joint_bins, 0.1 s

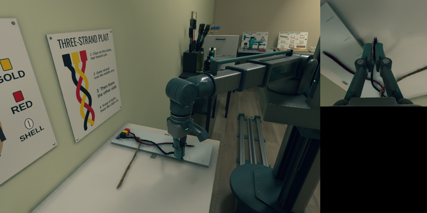R joints -56 92 120 120 0 -92 83, 442 578 853, 0 -1 -100, 46 89 -1, 5. Torso joints 567. Base. Camera 314 1060 1271, 34 -83 -43, -93 -37 -2

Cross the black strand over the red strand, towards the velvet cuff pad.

129 125 138 138 127 131 150 0 128 128 128 128
